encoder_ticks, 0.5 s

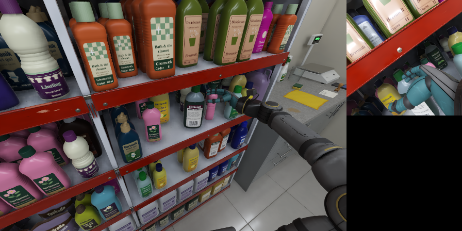R joints -80 -43 -92 97 46 42 -8, 526 -87 1275, 29 95 -12, 96 -29 0, 61, tips 13 2 105, 20 76 106, 5 76 105. Torso joints 585. Base. Head -9 37. Camera 25 144 1572, 79 -13 -60, -16 -99 0
1134,1560,1004,3157,2567,2521,1960,61,13,2,105,20,76,106,5,76,105,585,0,0,2048,1945,2465

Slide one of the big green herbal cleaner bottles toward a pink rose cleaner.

842,1502,801,2851,2450,2602,2052,56,13,5,105,20,75,106,5,73,105,585,0,0,2048,1945,2464
